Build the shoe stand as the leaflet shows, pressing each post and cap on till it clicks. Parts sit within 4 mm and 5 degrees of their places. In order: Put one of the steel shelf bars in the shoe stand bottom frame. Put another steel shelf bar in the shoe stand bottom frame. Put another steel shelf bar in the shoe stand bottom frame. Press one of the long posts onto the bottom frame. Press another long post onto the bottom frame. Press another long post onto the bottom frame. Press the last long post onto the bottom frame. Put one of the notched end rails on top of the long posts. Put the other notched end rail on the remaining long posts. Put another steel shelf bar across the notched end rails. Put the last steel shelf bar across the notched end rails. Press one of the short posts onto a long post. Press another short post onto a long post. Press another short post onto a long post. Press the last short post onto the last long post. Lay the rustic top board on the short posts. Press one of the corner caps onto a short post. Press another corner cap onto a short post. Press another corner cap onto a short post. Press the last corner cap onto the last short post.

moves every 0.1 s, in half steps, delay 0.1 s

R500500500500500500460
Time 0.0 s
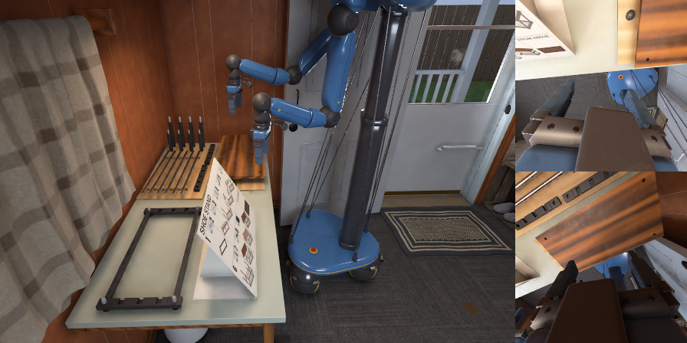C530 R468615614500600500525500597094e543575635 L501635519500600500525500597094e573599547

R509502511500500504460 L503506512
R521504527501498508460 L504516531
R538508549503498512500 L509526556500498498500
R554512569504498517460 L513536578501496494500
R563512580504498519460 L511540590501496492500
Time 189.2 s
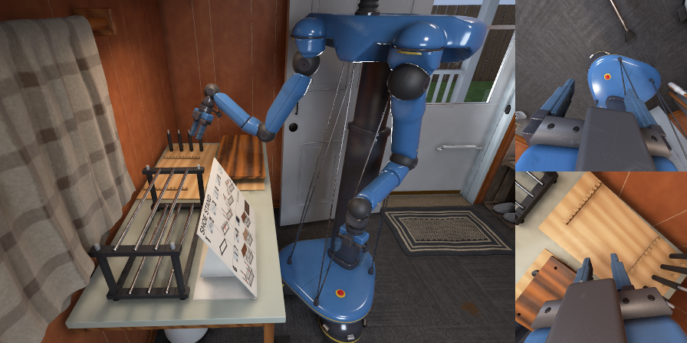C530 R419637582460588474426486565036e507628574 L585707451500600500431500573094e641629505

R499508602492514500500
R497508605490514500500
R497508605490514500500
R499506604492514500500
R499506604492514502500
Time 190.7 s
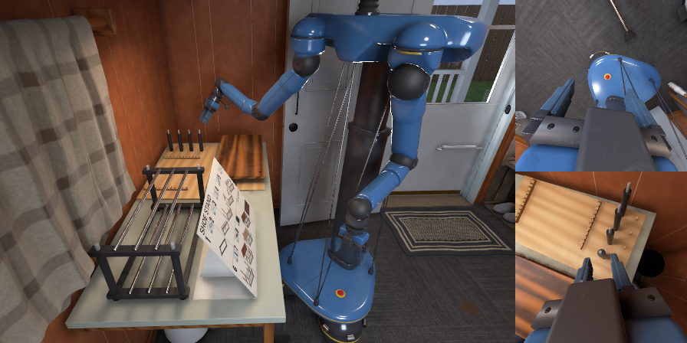C530 R417641643451582470448500585036e502613606 L585707451500600500431500573094e641629504

hold
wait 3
R502498498
hold
hold
hold
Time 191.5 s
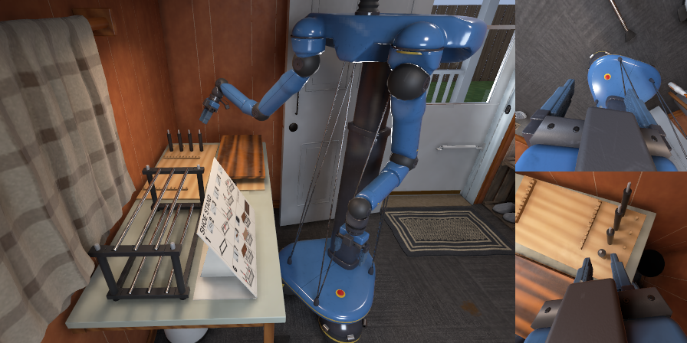C530 R418641643451582470448500585036e502613606 L585707451500600500431500573094e641629504

R490518492
R478536484
R474544481
R474544483
R477538486
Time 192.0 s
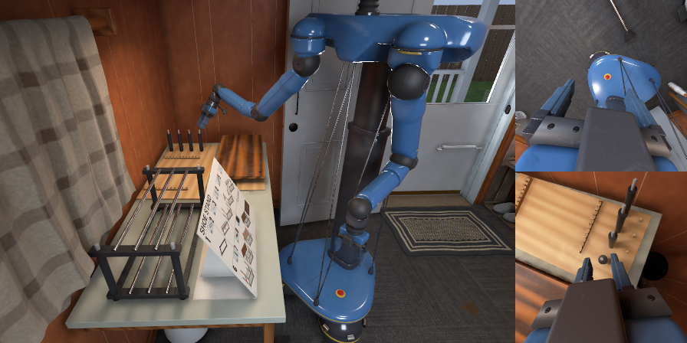C530 R413649639451582470448500585036e501613605 L585707451500600500431500573094e641629505

R482528489
R491514494
hold
R502500500
R502500500500500500464
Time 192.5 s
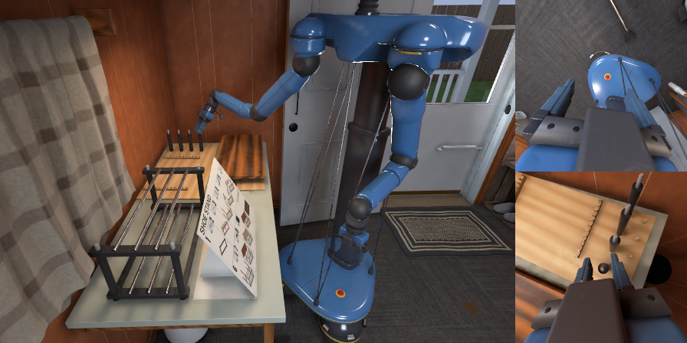C530 R410654637451582470448500585036e499613603 L585707451500600500431500573094e641629504

hold
hold
hold
hold
hold
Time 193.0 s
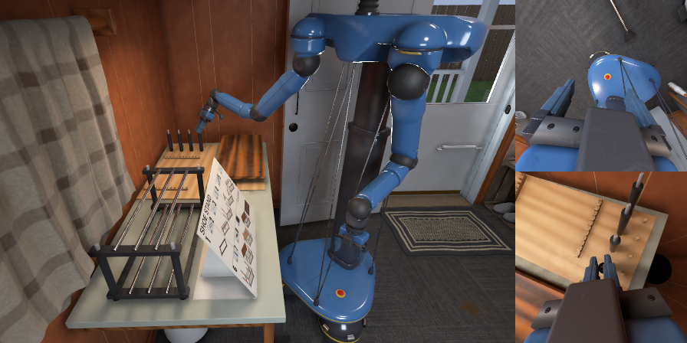C530 R410654637451582470448500585008e499613603 L585707451500600500431500573094e641629504

hold
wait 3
R500478500
R499456496
R494446473
R490448443
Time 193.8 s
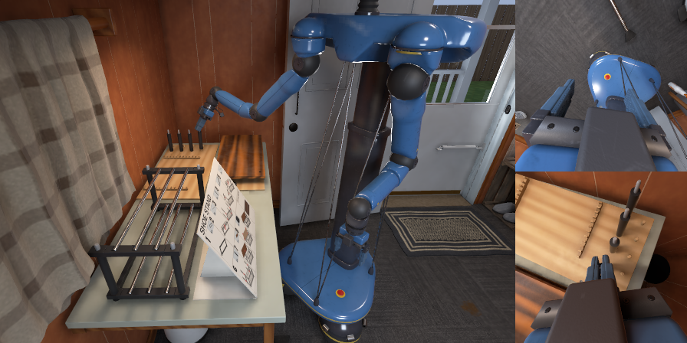C530 R410650637451582470448500585007e499613603 L585707451500600500431500573094e641629504

R485454419
R483458406
R482462400
R482464400
R482464400
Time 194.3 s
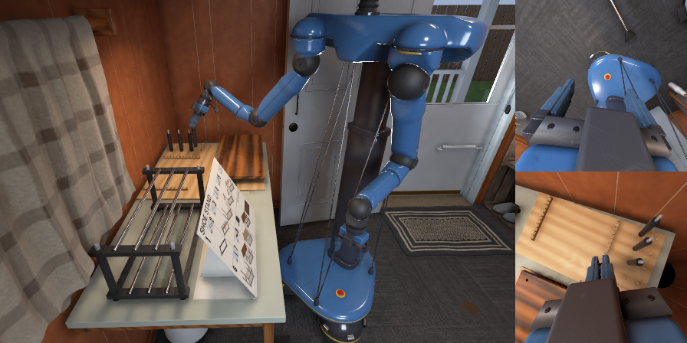C530 R406637615451582471448500585007e498618593 L585707451500600500431500573094e641629504

R482464402
R482464402
R481462400
R482462402
R482462402
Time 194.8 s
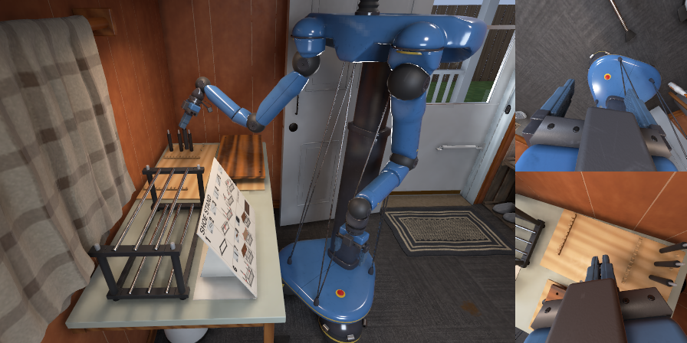C530 R401627587451582470448500585007e495619581 L585707451500600500431500573094e641629504

R482464402
R481464400
R482464402
R482462402
R483462399
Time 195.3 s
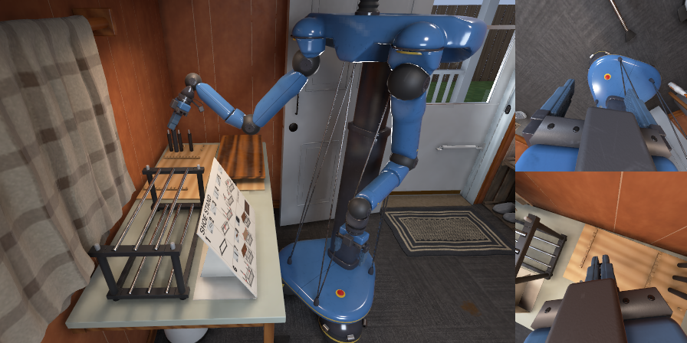C530 R396617559451582470448500585007e488617569 L585707451500600500431500573094e641629504

R484462401
R482464402
R482462402
R482462402
R482462402
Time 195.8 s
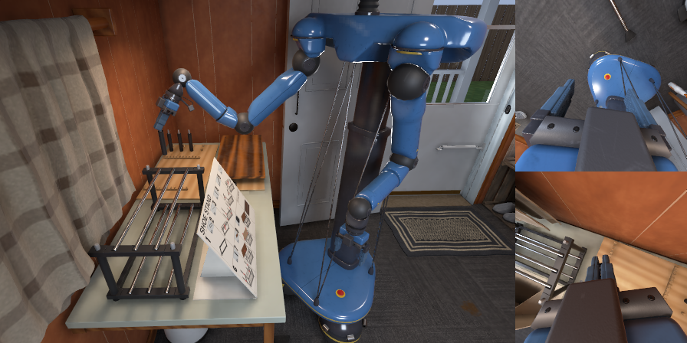C530 R391607531451582470448500585007e481610555 L585707451500600500431500573094e641629504

R482462402
R484464403
R485468409
R486478423
R490498453
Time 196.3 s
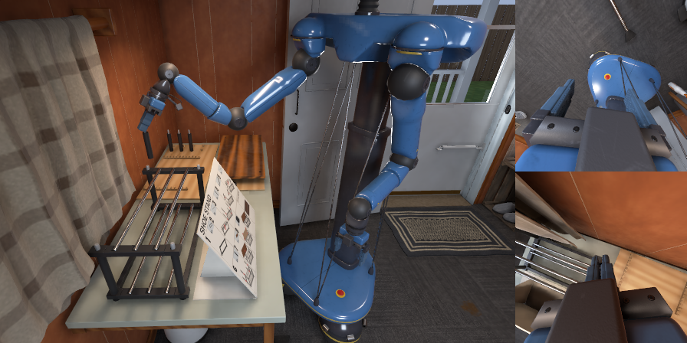C530 R387597504451582470448500585007e475598540 L585707451500600500431500573094e641629504

R498516480
R499516494
R500508498
hold
hold
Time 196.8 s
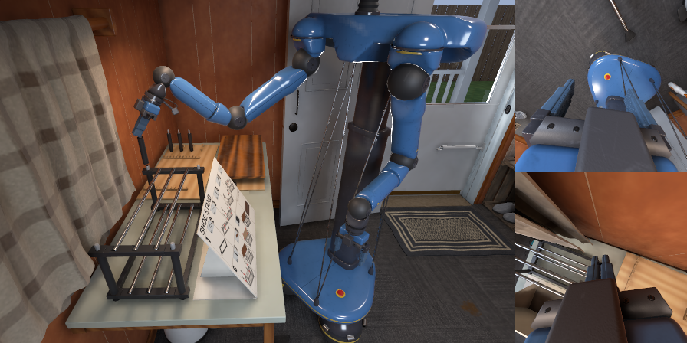C530 R385599497451582470448500585007e475597536 L585707451500600500431500573094e641629504

hold
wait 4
R500500502
hold
hold
hold
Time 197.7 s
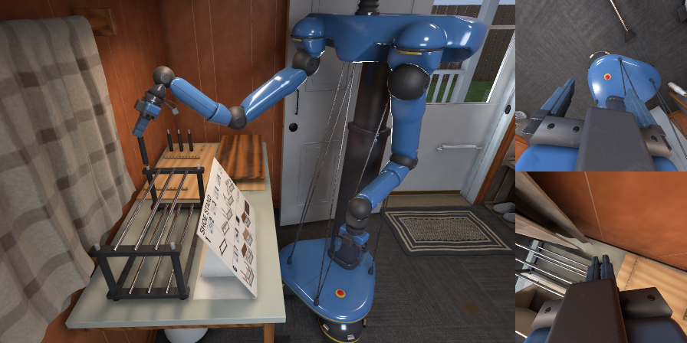C530 R385599497451582470448500585007e475597537 L585707451500600500431500573094e641629504

R504502499
R506506501
hold
hold
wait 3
R500504498
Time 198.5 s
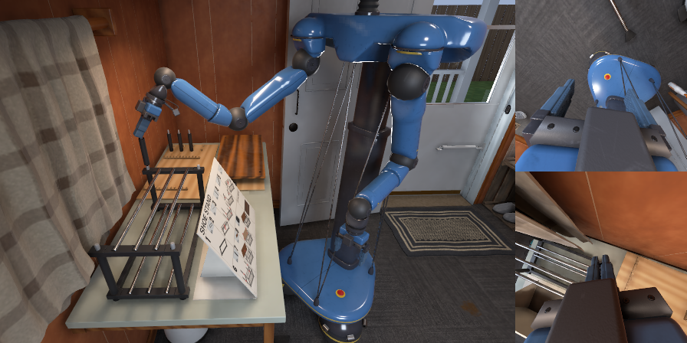C530 R386600497451582470448500585007e476598537 L585707451500600500431500573094e641629504

R500510498
R500514500
R500514500
R500516500500500498500
R502520500
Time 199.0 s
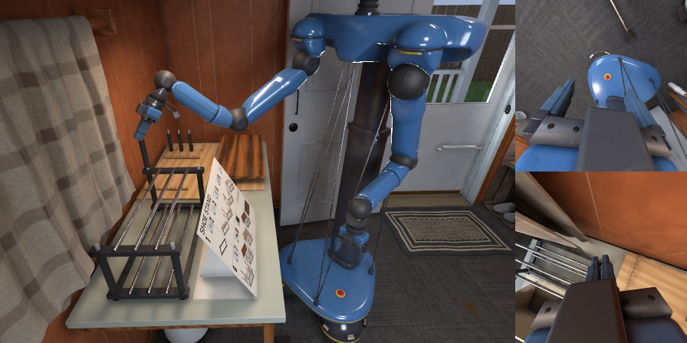C530 R386603497451582470448500585007e477600537 L585707451500600500431500573094e641629504

R500522502502500498500
R498524502503500493500
R498534502502500491500
R498542500504500491500
R496542501
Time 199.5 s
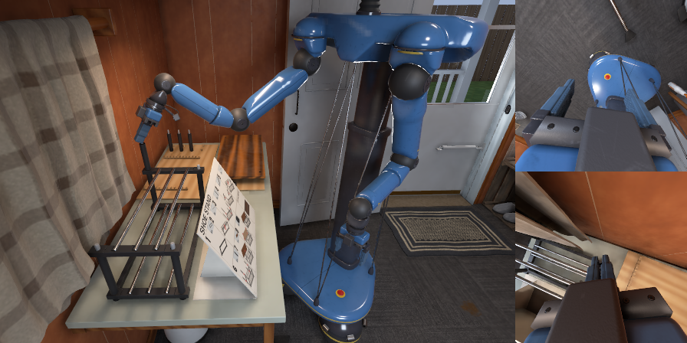C530 R386605497452582470448501585007e477600537 L586707451500600500431500573094e641629504

R496542501
hold
hold
R498528500503500493500
R498514500501500496500
R498504498500500500500
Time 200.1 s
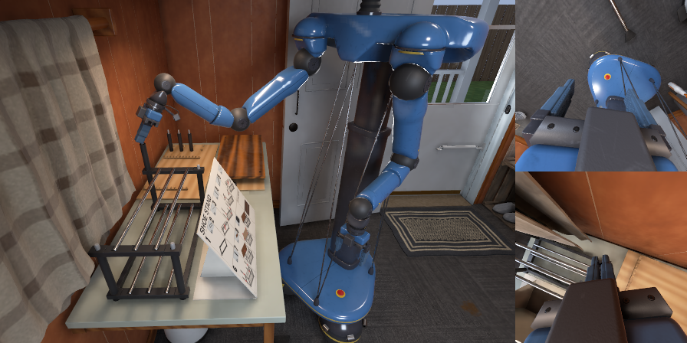C530 R386606497453583470448500585007e477600537 L586707451500600500431500573094e641629504

R500494500498500502500
R502492500
hold
hold
R500494500498500502529
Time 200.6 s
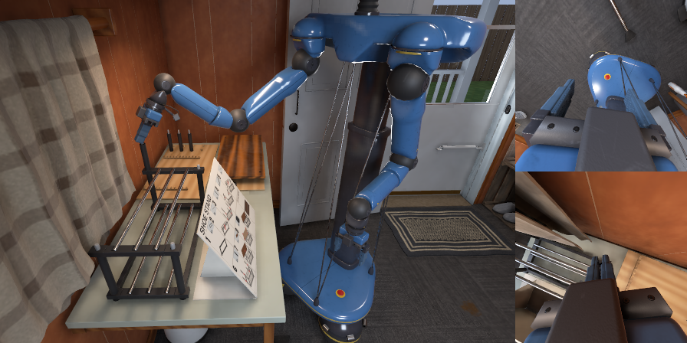C530 R386606497453583470448500585007e477600537 L585707451500600500431500573094e641629505

R500498500
hold
R502496502
R511482506
R522470516
R526472538498500502500
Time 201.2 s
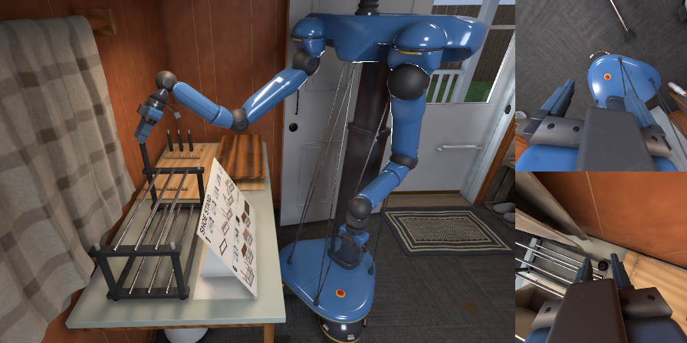C530 R388602498452582470448500585036e477600537 L585707451500600500431500573094e641629505

R525486560498502502500
R520506580499504504500
R515524593499506504500
R512534598497506505500
R510534598497504505500
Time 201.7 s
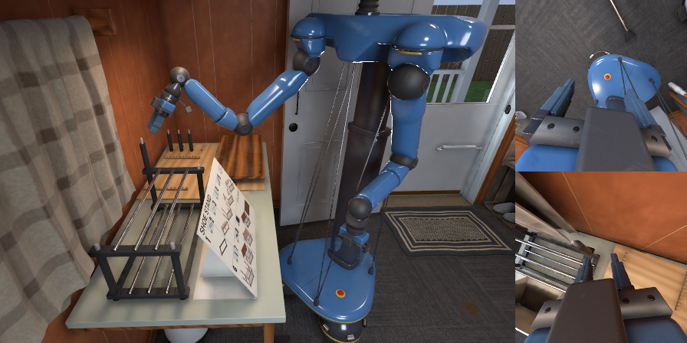C530 R393603518448580470451500587036e481608547 L585707451500600500431500573094e641629504

R512532600499504504500
R512530600499506506500
R512532598497506507500
R512532598497506505500
R512532600499506504500
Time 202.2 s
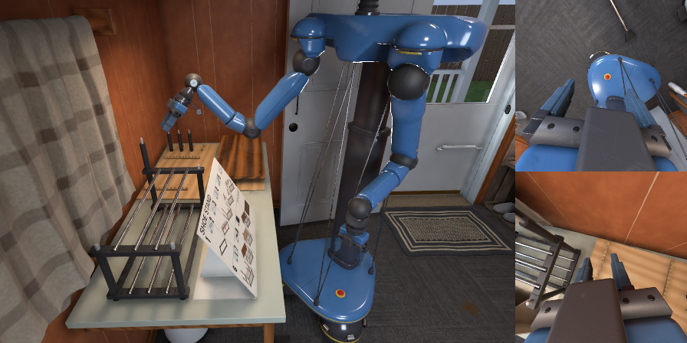C530 R396612546442576471455500589036e490618561 L585707451500600500431500573094e641629505

R512532600499504504500
R512532600497504507500
R512532598497506507500
R512532598499506504500
R512532600499506504500
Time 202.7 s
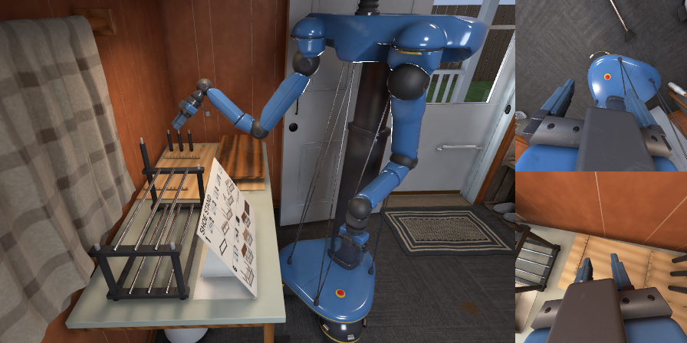C530 R399621573437572472459499591036e499624573 L585707451500600500431500573094e641629505

R512530600499506506500
R512532598497506507500
R514532597497506505500
R514530599499506504500
R512530600499506506500
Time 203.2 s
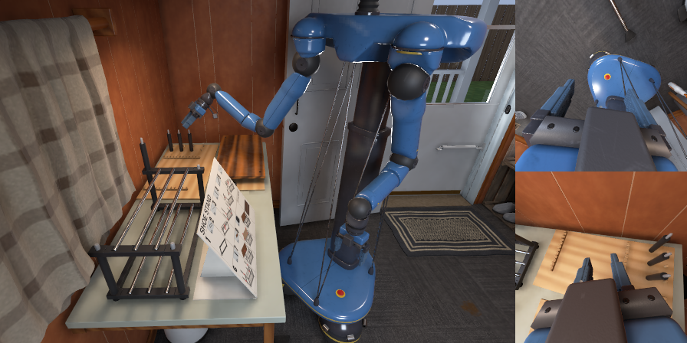C530 R403630601432568474464500593036e506626583 L585707451500600500431500573094e641629505

R512532598497506507500
R512532600497506505500
R512530600499506504500
R511530596499506506500
R512528587
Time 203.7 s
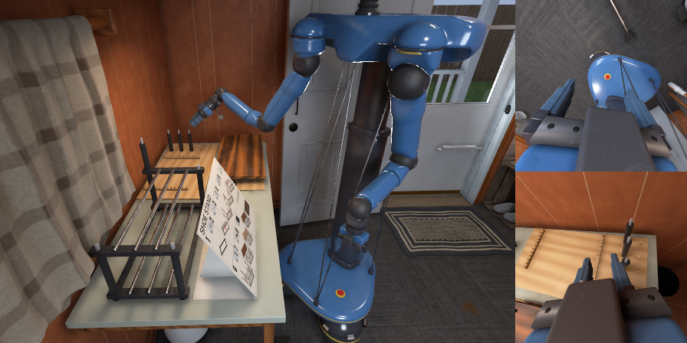C530 R405639629427564476469500595036e508624593 L585707451500600500431500573094e641629505

R509520565498504502500
R506512540498504502500
R502506522
R502502510
hold
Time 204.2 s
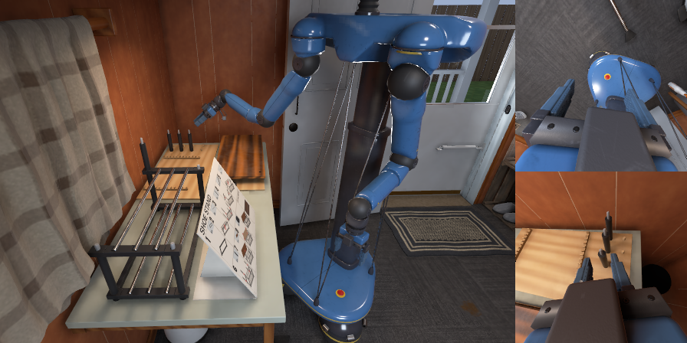C530 R407643643425562477471500596036e508620601 L585707451500600500431500573094e641629505

R500500500
hold
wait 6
R491510494
R478518490
R469524488
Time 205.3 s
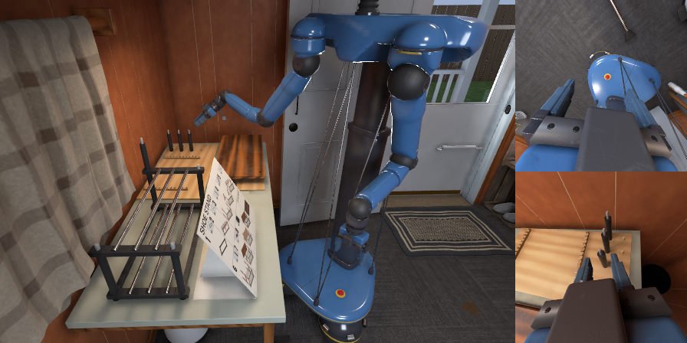C530 R406644642425562477471500596036e507620601 L585707451500600500431500573094e641629504

R467528486
R467528488
R471524490
R476518493
R483512495
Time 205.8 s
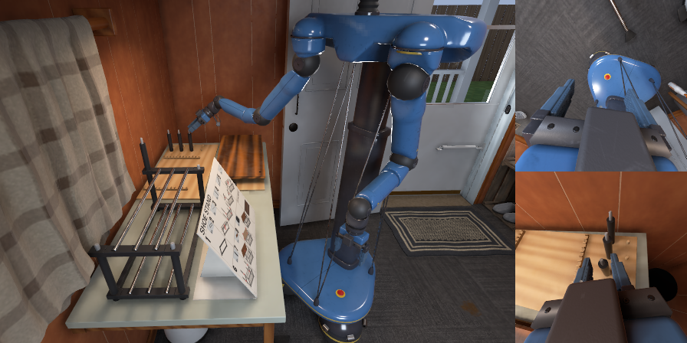C530 R398652639425562477471500596036e503617600 L585707451500600500431500573094e641629504

R491506496
hold
R500500500
R500500500500500502464
hold
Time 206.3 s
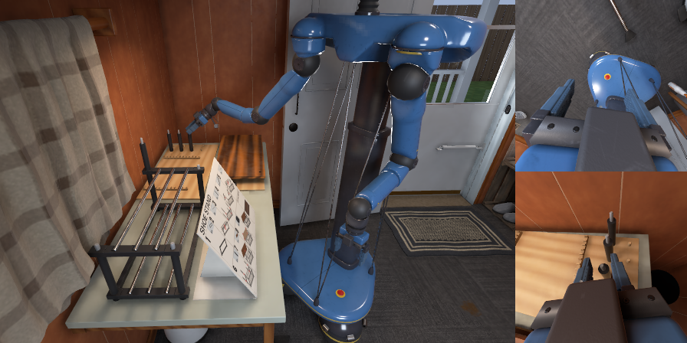C530 R395654638425562477471500596036e501616601 L585707451500600500431500573094e641629504

hold
hold
hold
hold
hold
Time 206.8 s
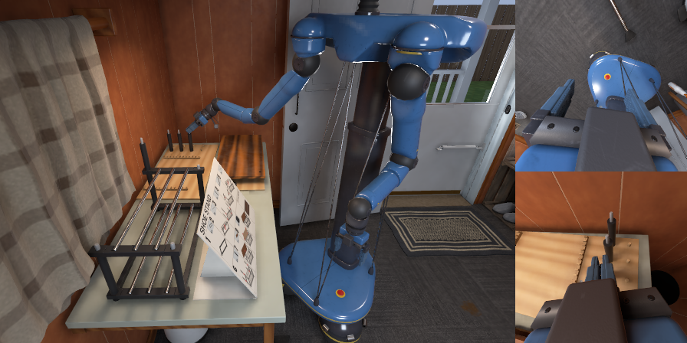C530 R395654638424561477471500596007e501616600 L585707451500600500431500573094e641629504

hold
R500478500
R501458496
R508446472502496500500
R517446443500494500500
R522452420500492500500
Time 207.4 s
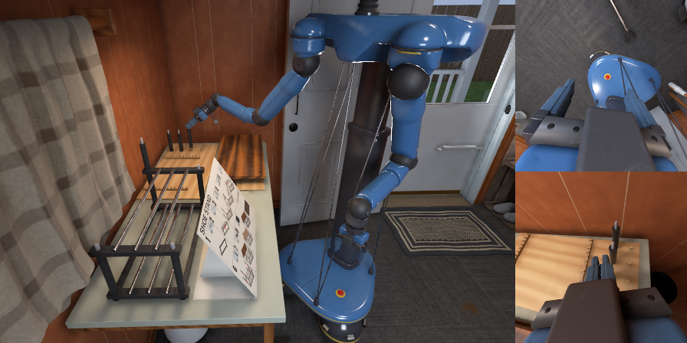C530 R396645634425562477470499595007e502618599 L585707451500600500431500573094e641629504

R527460403500490500500
R528464398498488500500
R528464398498488500500
R528464398500488500500
R528464398500488500500
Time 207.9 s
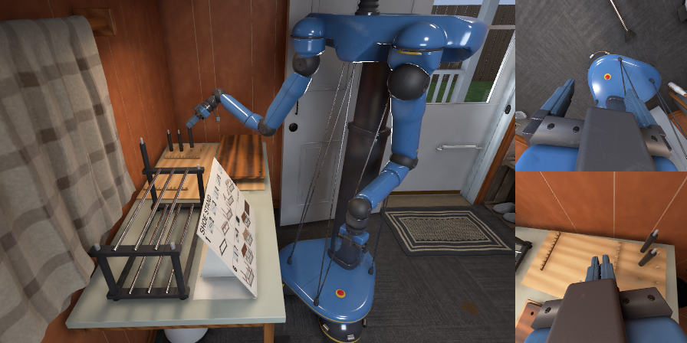C530 R404634607427562470461500592007e509626587 L585707451500600500431500573094e641629504

R528462398498488500500
R528462398498488500500
R528464398500488500500
R529464400500488500500
R529462400498488500500
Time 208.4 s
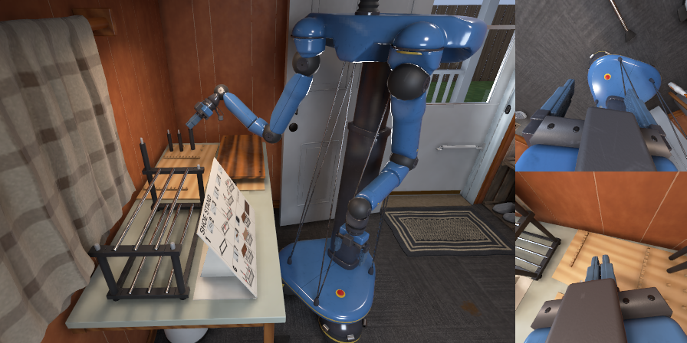C530 R413624579431562463452499588007e514631577 L585707451500600500431500573094e641629504

R528462398498488500500
R526464399500488500500
R527464401500488500500
R529464400498488500500
R531462400498488500500
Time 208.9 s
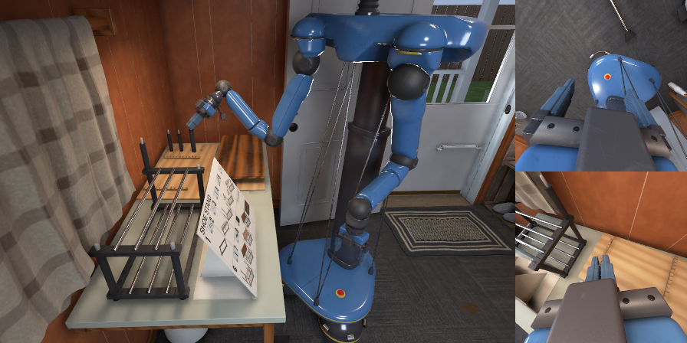C530 R421613552435562455443499582007e516632569 L585707451500600500431500573094e641629504

R531462400500488500500
R529462400500488500500
R529462400500488500500
R529464400500488500500
R529464400498490500500
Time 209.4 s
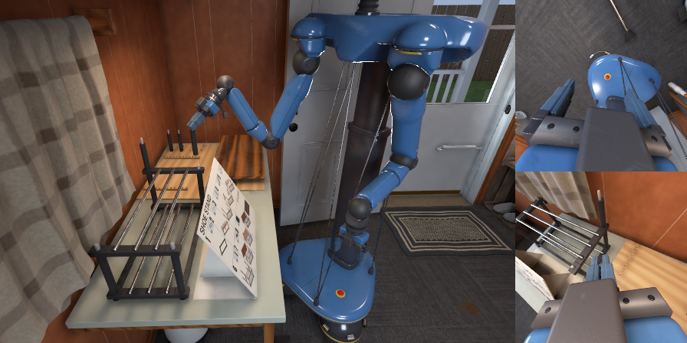C530 R429603523440562449434499575007e512631560 L585707451500600500431500573094e641629504

R529462402498490500500
R527468411500490500500
R523478422500490500500
R514498450
R506516480
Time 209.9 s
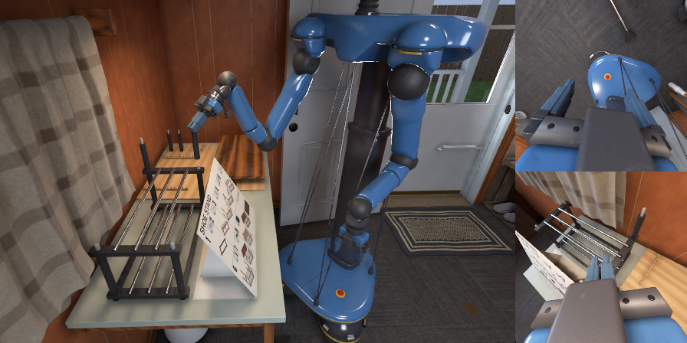C530 R436595499445561443428499569007e507628548 L585707451500600500431500573094e641629504

R503516495498498500500
R502508500
R500504500
hold
hold
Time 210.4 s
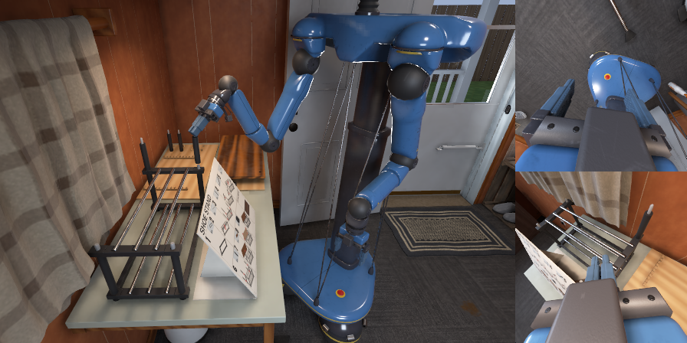C530 R437599498445561442427500569007e510629548 L585707451500600500431500573094e641629505

hold
hold
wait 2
R502506500
R502512500
R502514500
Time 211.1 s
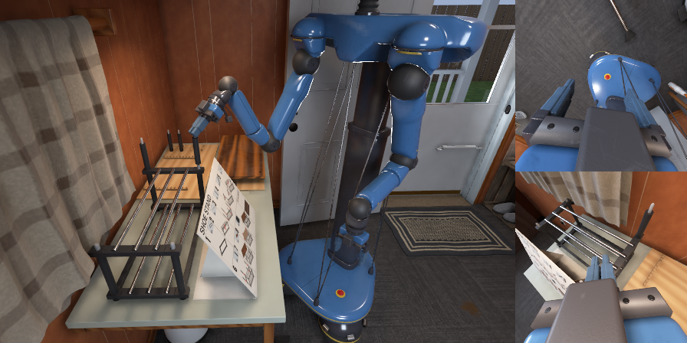C530 R437600498445561443427500569007e511629548 L585707451500600500431500573094e641629504

R502512502
R500514502
R500518500
R498522500502500498500
R496524499503500495500
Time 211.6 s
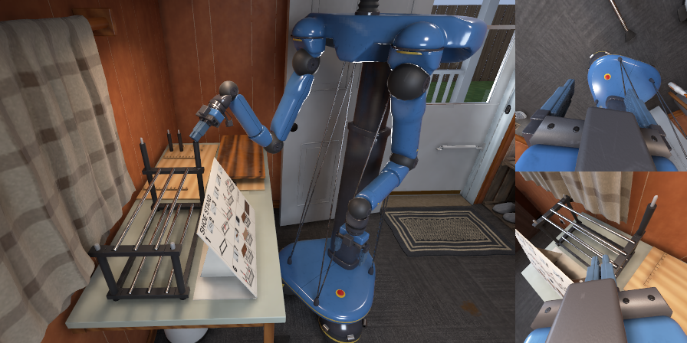C530 R437604498446561443427500569007e514631550 L585707451500600500431500573094e641629504

R494526501505500493500
R492534500506500491500
R492534500
hold
hold
